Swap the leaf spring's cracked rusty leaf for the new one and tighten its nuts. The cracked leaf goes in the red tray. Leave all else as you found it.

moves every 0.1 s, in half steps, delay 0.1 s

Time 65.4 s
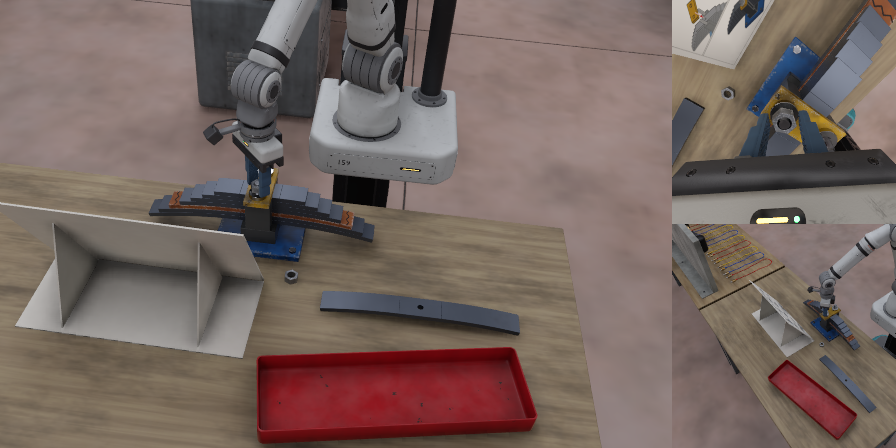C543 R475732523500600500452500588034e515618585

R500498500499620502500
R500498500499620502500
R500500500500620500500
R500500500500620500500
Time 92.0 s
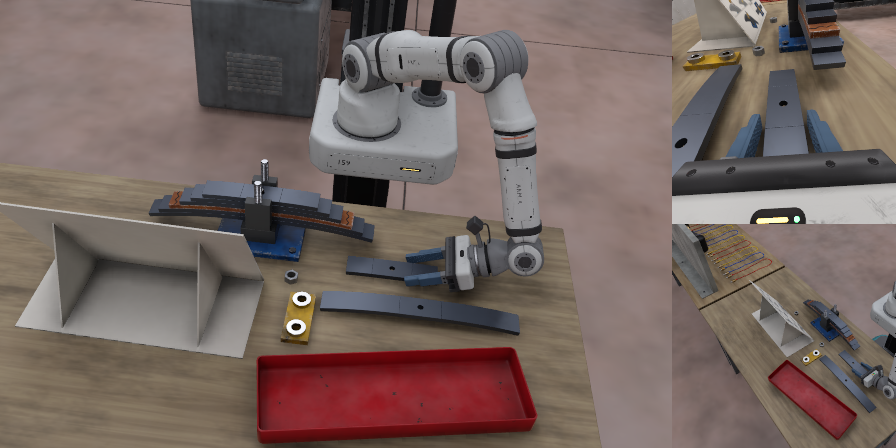C543 R550767505408536513513499599058e580666537

hold
R499496502
R499488502499500502500
R496474503
R480454508
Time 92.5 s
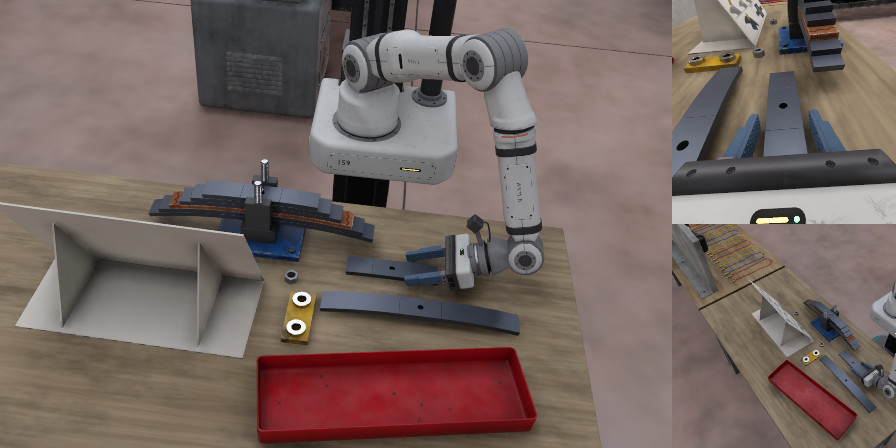C543 R550765505407536512513500599058e580666538

R462438515500500500508
R437434525
R418440532
R404446538
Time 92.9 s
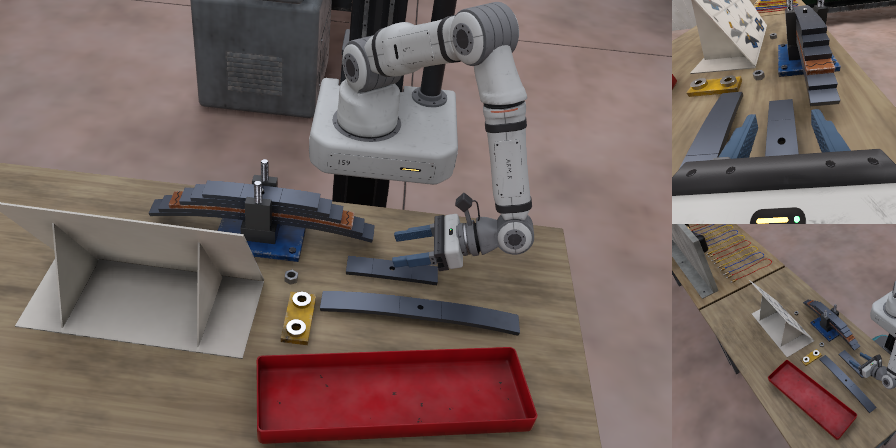C543 R541754509407536512513500599066e574655542

R399448540
R398448542
R399448540499500502500
R398450542
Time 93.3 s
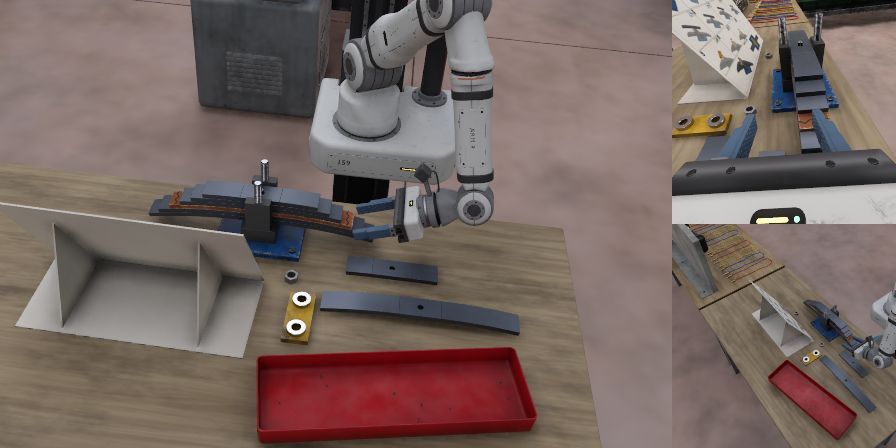C543 R520743517407536512513500599066e561642548

R396456541501500503500
R393466542
R396478541
R404496538
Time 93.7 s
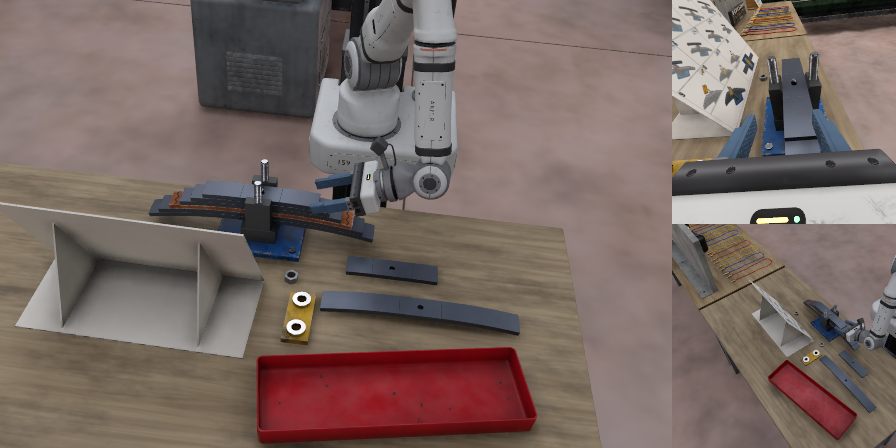C543 R499736525407535512513500599066e548632555

R417512534
R442528523
R465534512
R487528505
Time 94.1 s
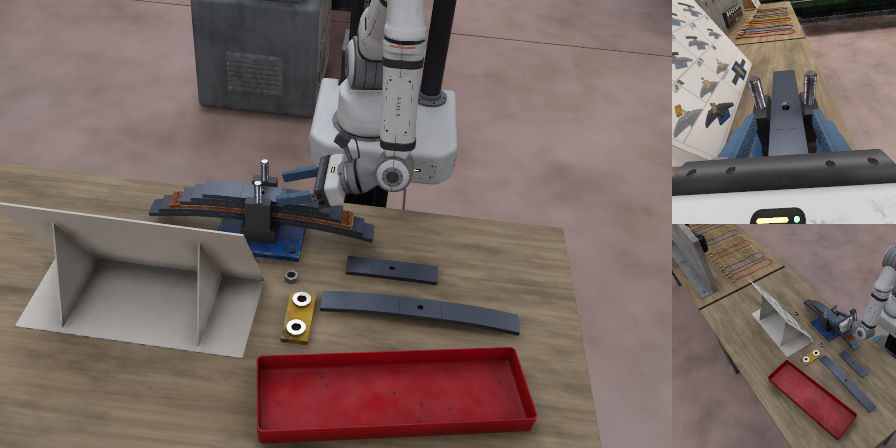C543 R485739531407534512513500599066e538631555

R495518502
hold
hold
R500500500500500500460
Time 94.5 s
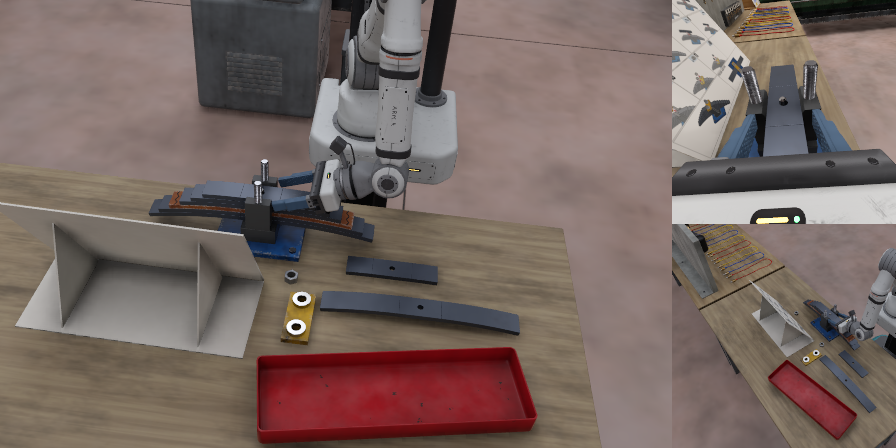C543 R483742532407534512513500599066e537634552

R500500500500500500460
R500500500500500500460
R500500500500500500460
R500500500500500500460
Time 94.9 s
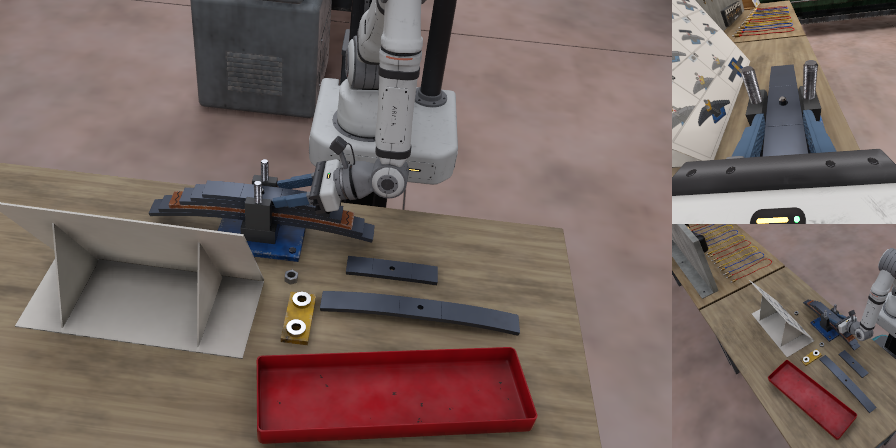C543 R483742532407534512513500599045e537634551

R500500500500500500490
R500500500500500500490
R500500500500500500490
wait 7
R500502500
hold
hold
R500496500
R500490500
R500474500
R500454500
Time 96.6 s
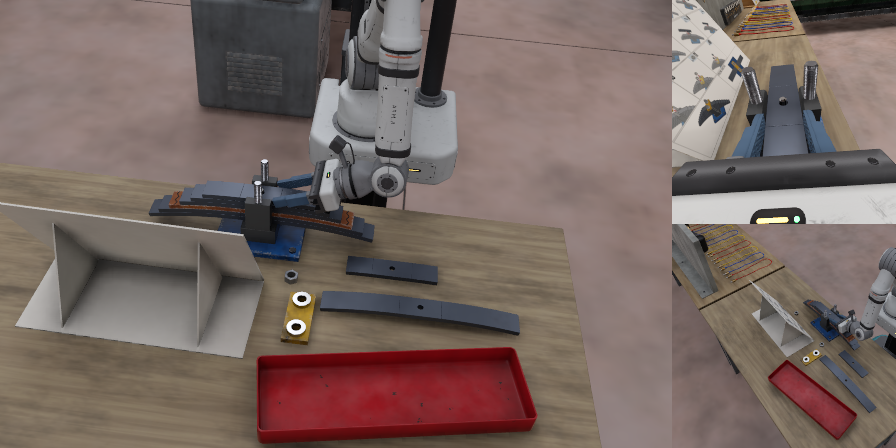C543 R483741531407535512513500599045e537633552

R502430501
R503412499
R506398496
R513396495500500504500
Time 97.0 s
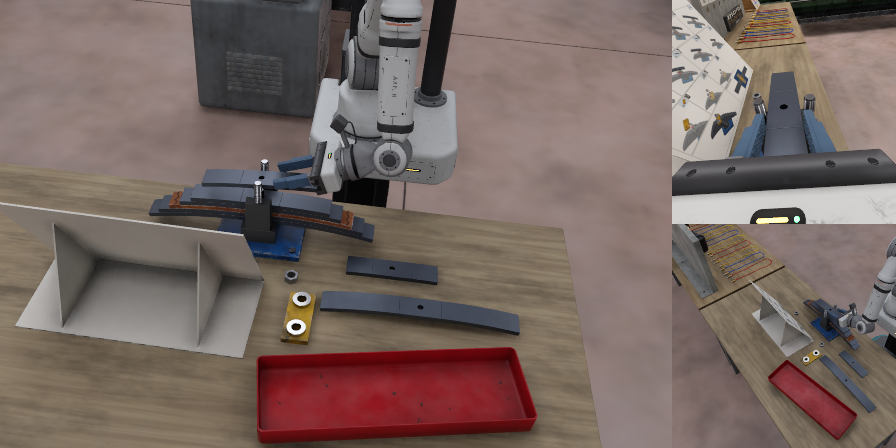C543 R484727531407535512513500599045e536626563

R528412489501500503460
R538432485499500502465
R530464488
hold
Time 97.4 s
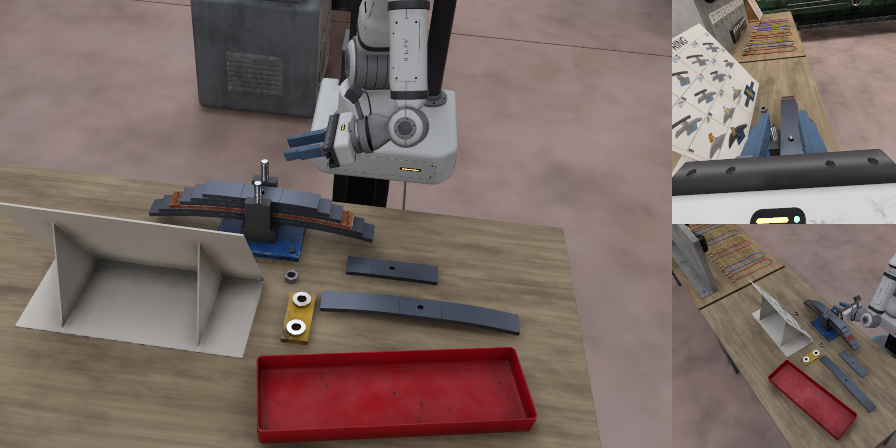C543 R488712530407534512513500599032e537619578

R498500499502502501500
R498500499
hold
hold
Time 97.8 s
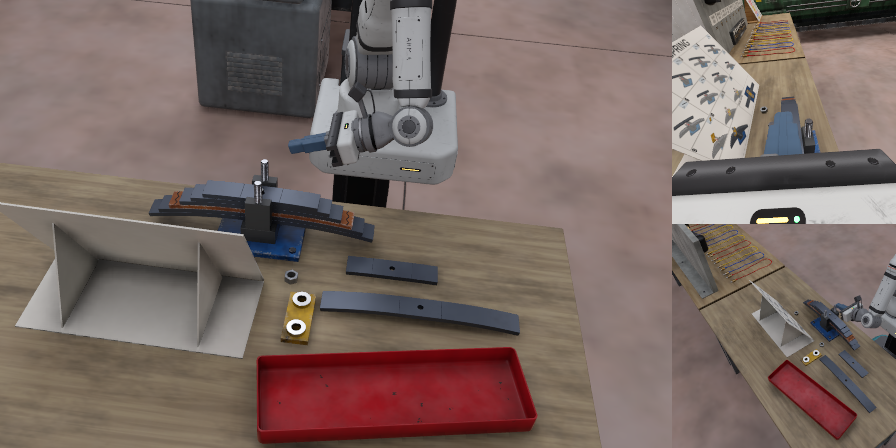C543 R490710529407534513514500599000e538619578

R497512501
R494528504500500500540
R488554506500500500540
R485576508500500500540
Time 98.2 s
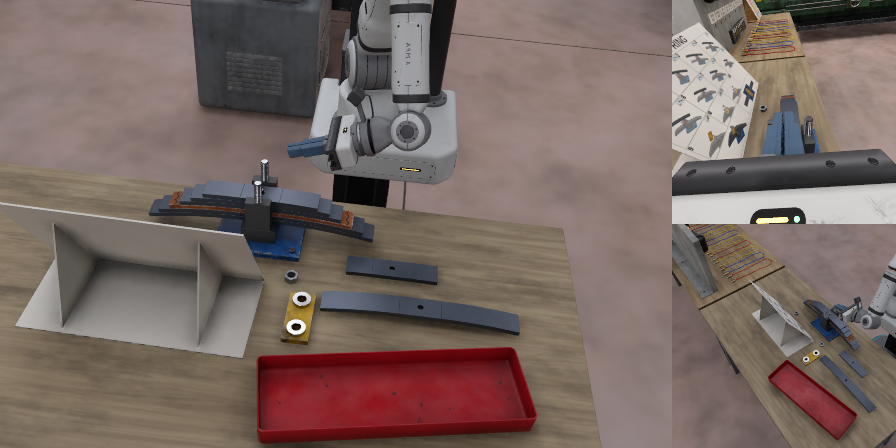C543 R489714529407534513514500599006e538619576

R482592509501500498540
R482592509501498498540
R485572508498498499538
R490548506498500499500
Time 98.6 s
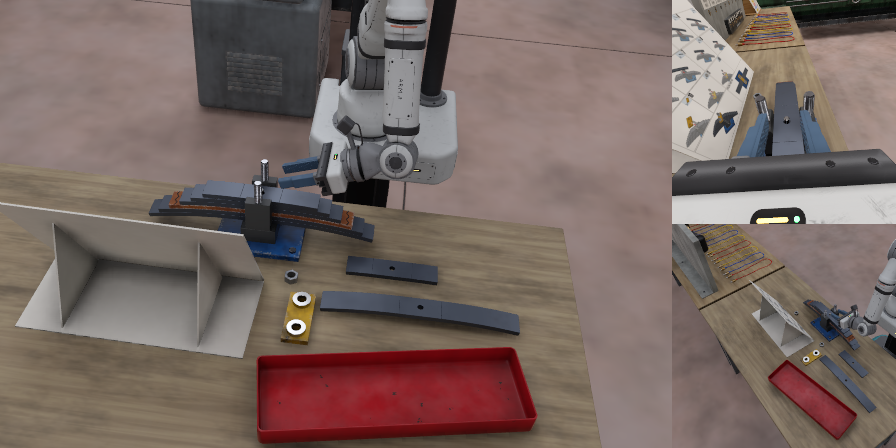C543 R486731531407534512513500599042e538626563

R496524503
hold
hold
hold
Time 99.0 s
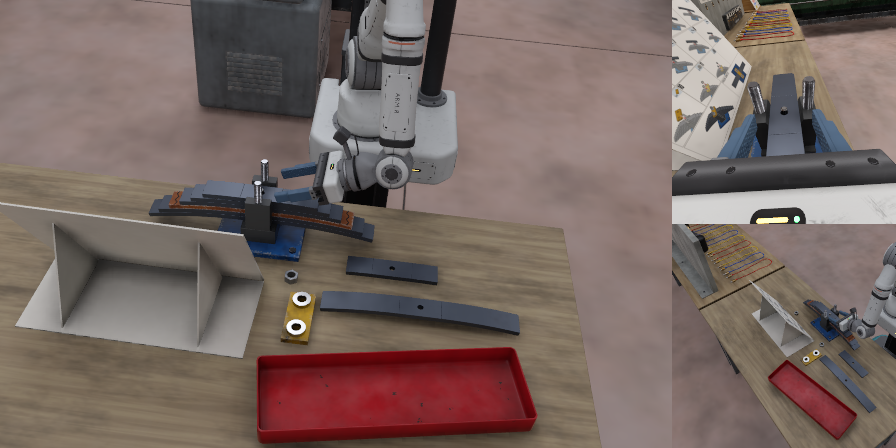C543 R485736531407534513513500599066e537630557

hold
R497506501
R496512500
R493522501500502500500
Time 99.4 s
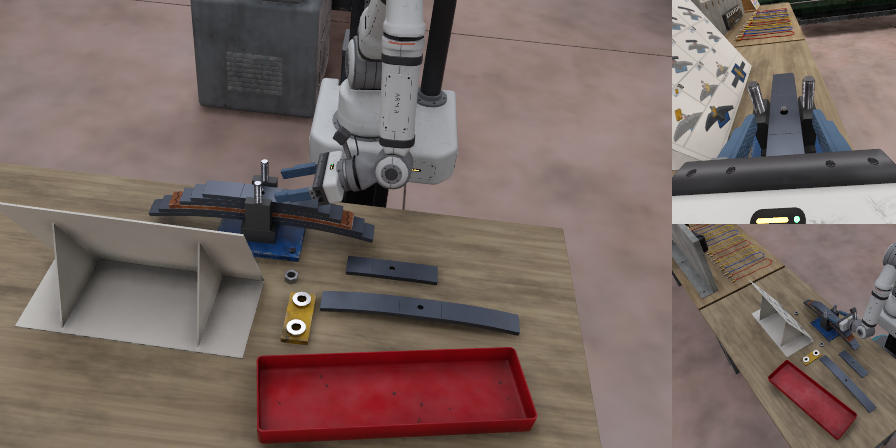C543 R484737532407534512513500599066e537630557

R494526499
R496524500
R498516499
R500508500
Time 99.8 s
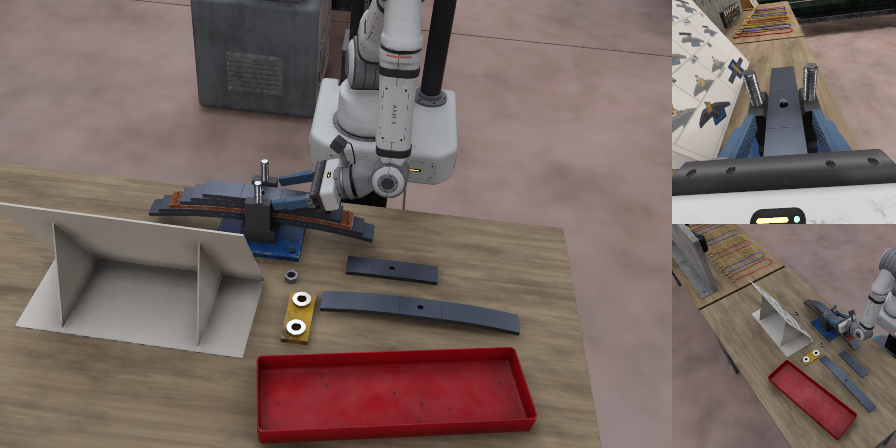C543 R483741531407534513514500599066e537633552

hold
hold
R499500502501500498460
R499500502500500500460
R500500500500500500460
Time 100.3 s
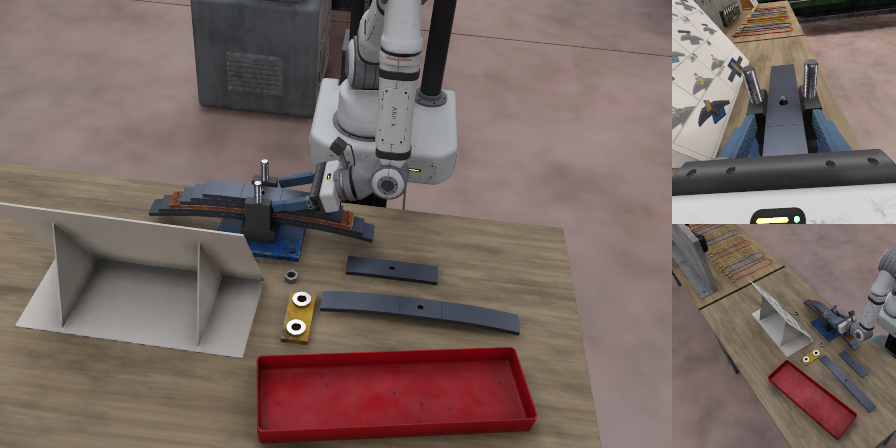C543 R483742531407534513514500599066e537634551

R500500500502500501460
R500500500500500500460
R500500500500500500460
R500500500500500500490
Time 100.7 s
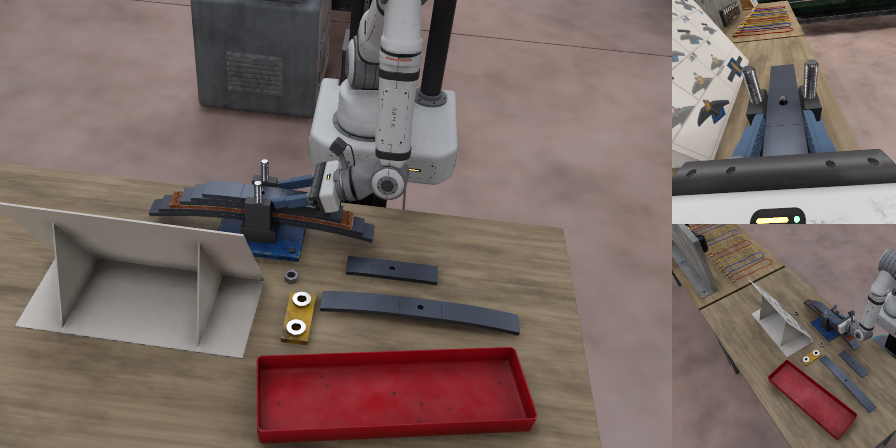C543 R483742531407534513514500599045e537634551

R500500500500500500490
R500500500500500500490
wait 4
R500496500
R500492500
R500488500
R500484500
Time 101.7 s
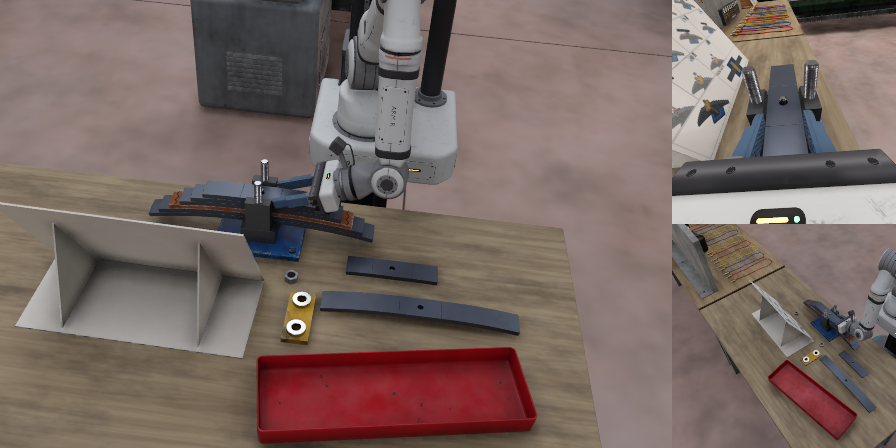C543 R483742531407535514514499599045e537634552

R500482500
R500486500
R500490500
R502492501
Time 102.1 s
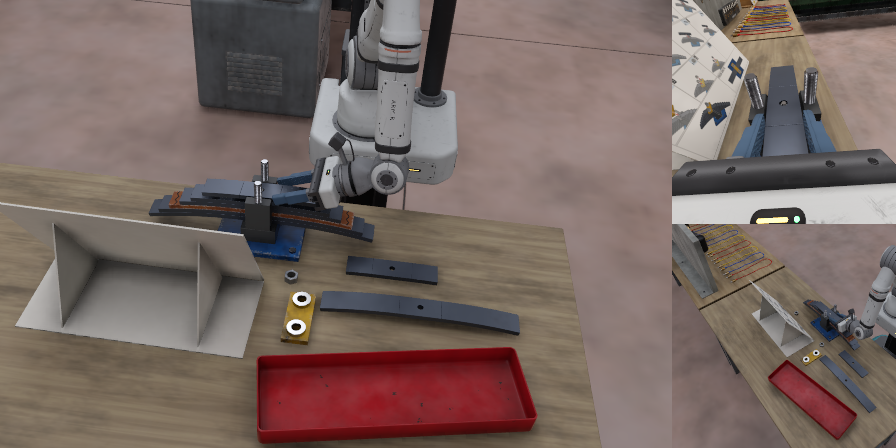C543 R483740531408536514514500599045e536632554

R502492501500500504500
hold
hold
R500490500500500504500
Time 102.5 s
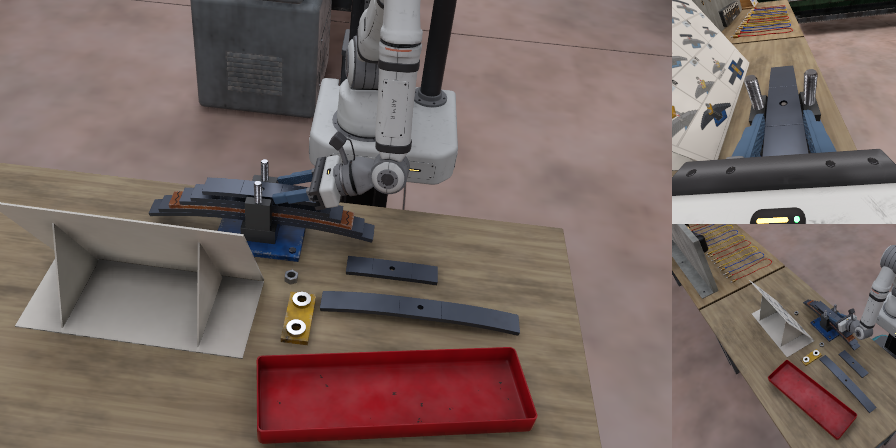C543 R483739531407535514514500599045e536632554

R500484500
R502468501
R502452501
R502430501500500504500
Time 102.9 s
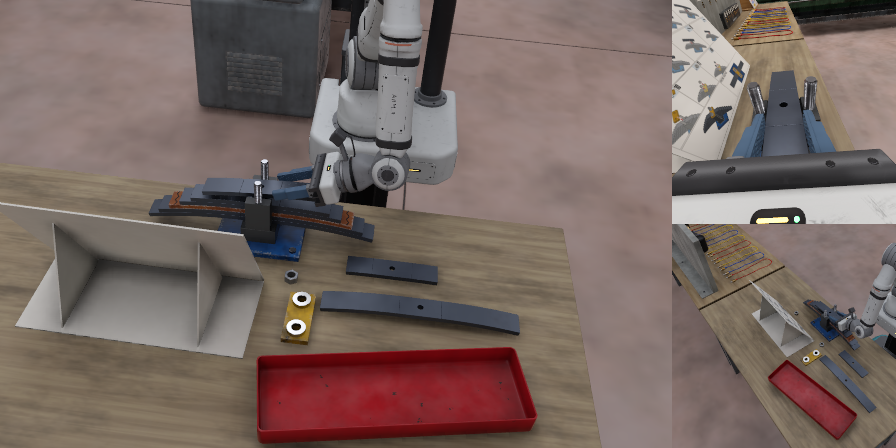C543 R483735531407535514514500599045e536630556

R502414501
R509406495
R521406492
R541418484
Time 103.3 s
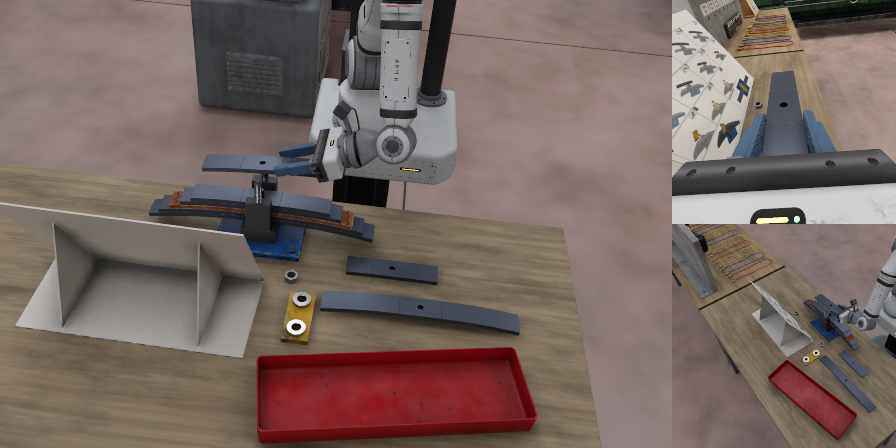C543 R484722531407535514515500599045e536622570

R558432477
R575452467
R589468463
R599488461500498504500
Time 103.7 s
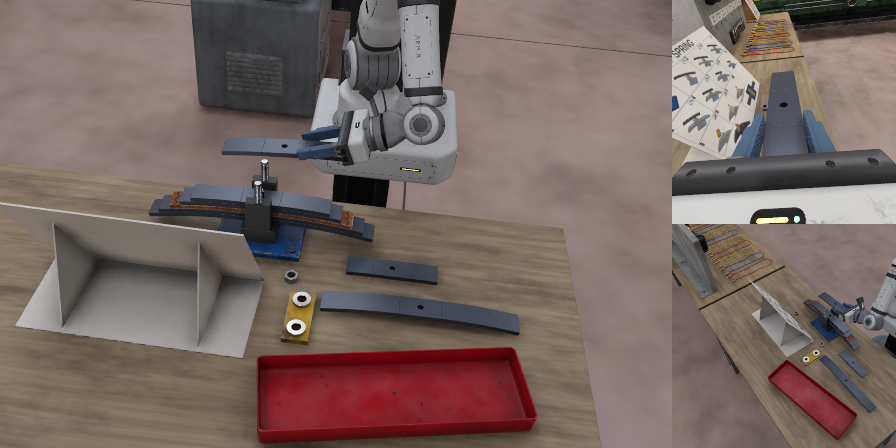C543 R497708526407535514515500599045e540619579

R601504460
R599522461
R597536460
R593550463
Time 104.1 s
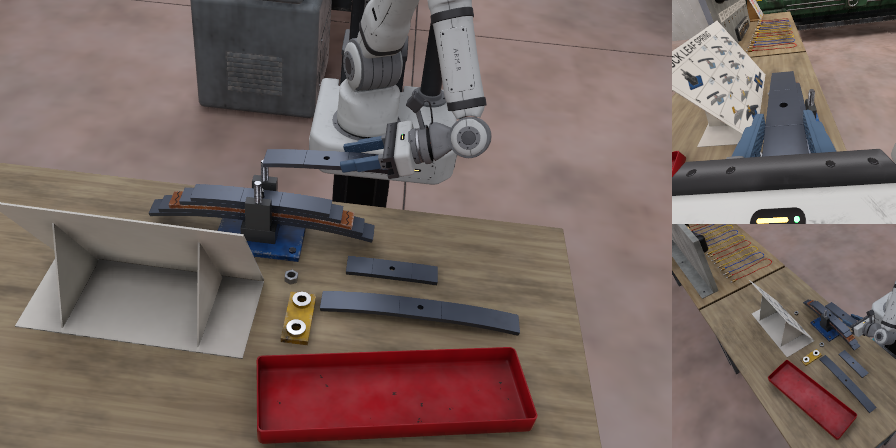C543 R517709518407534513514500599045e548622572

R591560464
R588566465
R585570465
R578576471
